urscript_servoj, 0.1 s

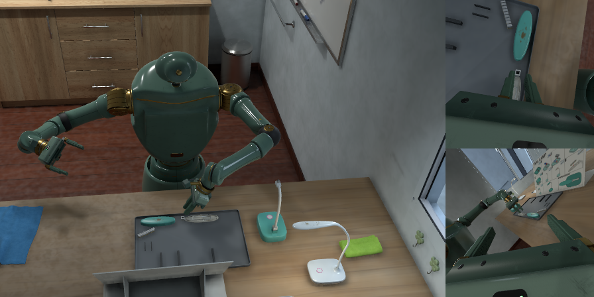R joints -17 50 57 108 -64 94 -72, 405 -424 193, 52 85 -7, 77 -50 -40, 110. L joints 110 26 -98 88 -90 66 -53, 589 7 60, 0 -51 -86, -100 2 -1, 21. Torso joints 147. Base. Camera 1945 -119 1494, -76 14 -63, 15 99 5
servoj([-0.2941, 0.8788, 0.9969, 1.8862, -1.1238, 1.6331, -1.2557]) # right
rq_move(0) # right
servoj([1.9218, 0.4493, -1.7092, 1.5360, -1.5718, 1.1516, -0.9271]) # left
rq_move(206) # left
set_torso([0.147])
set_base([0.000, 0.000, 0.0000])

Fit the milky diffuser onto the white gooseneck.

servoj([-0.2945, 0.8780, 0.9983, 1.8875, -1.1238, 1.6333, -1.2549]) # right
servoj([1.8869, 0.4191, -1.7170, 1.5042, -1.5818, 1.1255, -0.9338]) # left
set_base([0.000, 0.000, 0.0003])
